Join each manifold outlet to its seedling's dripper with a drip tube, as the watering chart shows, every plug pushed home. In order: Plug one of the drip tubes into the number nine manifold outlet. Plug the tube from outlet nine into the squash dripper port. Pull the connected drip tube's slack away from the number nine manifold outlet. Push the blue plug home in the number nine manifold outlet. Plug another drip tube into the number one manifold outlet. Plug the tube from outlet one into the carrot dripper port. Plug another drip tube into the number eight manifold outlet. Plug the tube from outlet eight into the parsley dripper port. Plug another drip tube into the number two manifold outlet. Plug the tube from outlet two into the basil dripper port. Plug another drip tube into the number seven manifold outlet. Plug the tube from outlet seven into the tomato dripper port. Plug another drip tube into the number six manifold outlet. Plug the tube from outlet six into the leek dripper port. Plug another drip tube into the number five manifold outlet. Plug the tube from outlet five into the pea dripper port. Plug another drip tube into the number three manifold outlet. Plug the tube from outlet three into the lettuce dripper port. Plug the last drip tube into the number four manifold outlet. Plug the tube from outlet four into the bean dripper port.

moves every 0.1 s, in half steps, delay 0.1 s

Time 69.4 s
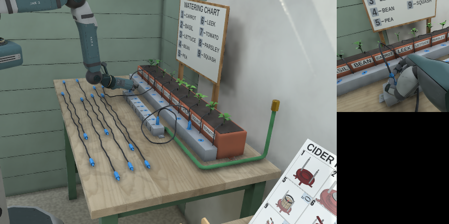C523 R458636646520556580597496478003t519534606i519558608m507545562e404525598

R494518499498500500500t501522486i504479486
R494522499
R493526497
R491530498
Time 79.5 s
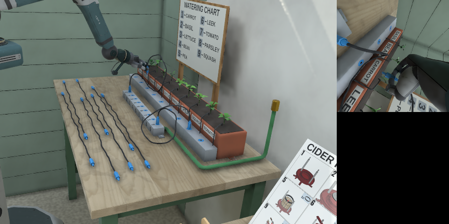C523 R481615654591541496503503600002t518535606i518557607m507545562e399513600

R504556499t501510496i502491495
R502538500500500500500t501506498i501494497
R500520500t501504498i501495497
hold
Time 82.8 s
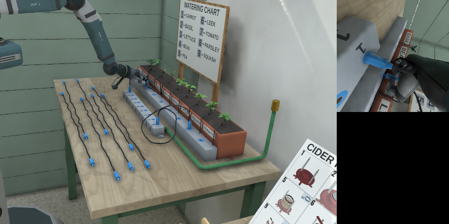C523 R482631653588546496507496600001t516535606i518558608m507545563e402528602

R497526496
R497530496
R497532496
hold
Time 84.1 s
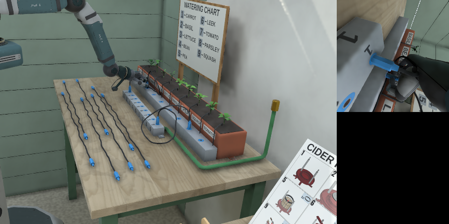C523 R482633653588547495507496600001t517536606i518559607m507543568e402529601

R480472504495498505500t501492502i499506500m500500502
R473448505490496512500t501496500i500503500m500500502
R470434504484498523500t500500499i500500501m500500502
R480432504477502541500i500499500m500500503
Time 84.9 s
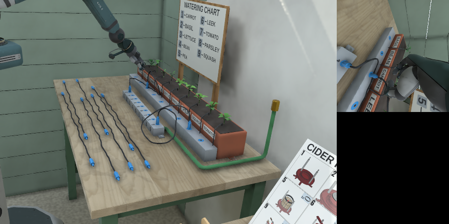C523 R475611654554581479517515598010t518529606i517565608m506543574e394502597

R506454501529554535500
R506460497534556530500
R506462497535554526500
R501466496535554524500
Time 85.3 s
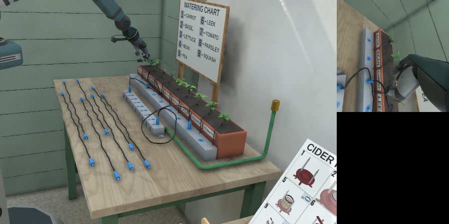C523 R474602654528594482548502588010t518529606i517565608m506543574e393498595

R497468494537554523500
R488470490539554523500
R474474483539552523500
R442492472535546522500
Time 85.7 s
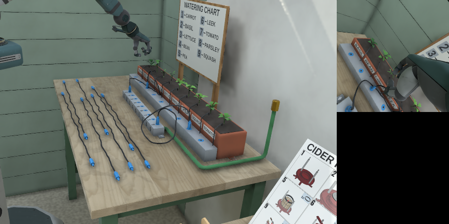C523 R472595653508600503579492560010t518529606i517565608m506543574e391492591

R412514464530538521500
R399540460527534521500
R399562462524532520500
R406578465522528518500
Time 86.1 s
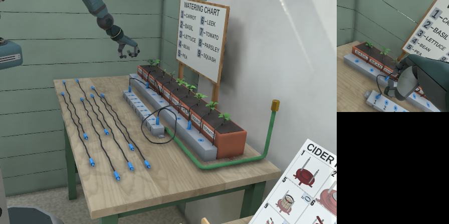C523 R453600646497597525594495533010t518529606i517565608m506543574e385483587

R412588468519524517500
R424598474515518513500
R439606479510512510500
R454610484505506507500
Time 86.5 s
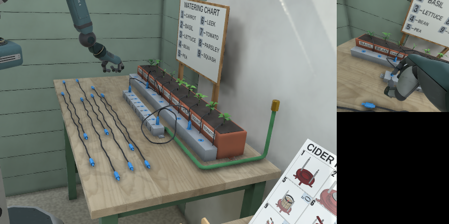C523 R435619640492592539599502517010t518529606i517565608m506543574e387488591

R465606488
R474590493
R480574494500498500500
R487554494
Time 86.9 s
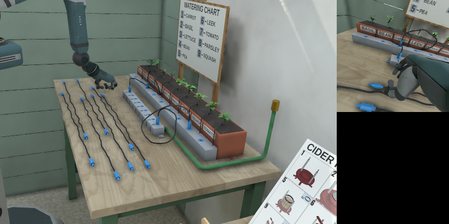C523 R428639638490591541599504516010t518529606i517565608m506543574e394504599

R493536497
R496520499
hold
hold
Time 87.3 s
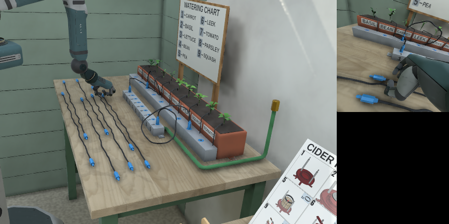C523 R426646637490591541599504516010t518529606i517565608m506543574e396512602

hold
hold
hold
R502500500
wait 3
R494504511502498500500
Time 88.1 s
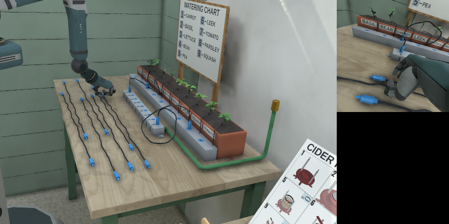C523 R426646637490591541599504516010t518529606i517565608m506543574e396511602

R488504525504498499500
R484510534506498501500
R484516532504498501500
R490520520502498500500
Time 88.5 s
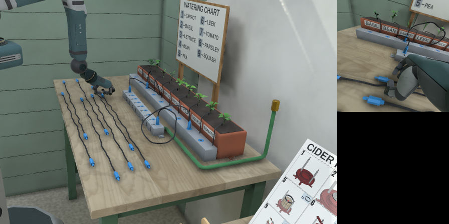C523 R424646642489590543598503518010t518529606i517565608m506543574e395513604

R498518511502498500500
R507512507
R516506509500502500500
R522502510
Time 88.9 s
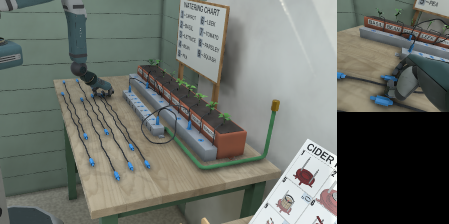C523 R424649645489589544598503519010t518529606i517565608m506543574e394516606

R522502506
R511510502
R495518497
R493514497
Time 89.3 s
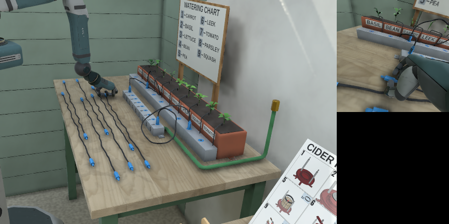C523 R427650646489589544598503518010t518529606i517565608m506543574e395518606

hold
Ri500499501
hold
Rt500504500i500496501
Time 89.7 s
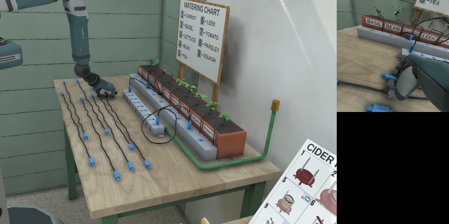C523 R427651646489589544598503518010t518529606i518565607m506543574e395518606

hold
Rt500504500i500495500
Ri500495500
Rt499502500
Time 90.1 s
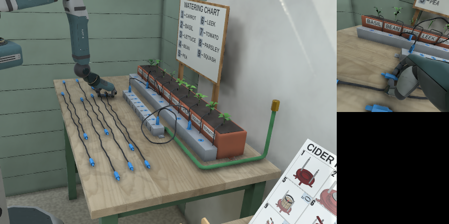C523 R427651646489589544598503518005t518532606i518562607m506543574e395518606

Rt499502500i500496501
Rt499501499i500499500
Rt500504497i501495498m500500497
Rt501508496i502492496
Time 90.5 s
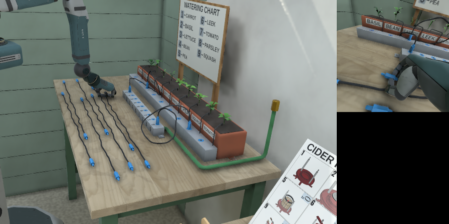C523 R427651646489589544598503518003t518533607i518559608m506543574e395518606

Rt501509496m500500497
Rm500500497
R498506500m500500497
Ri500493497m500500497
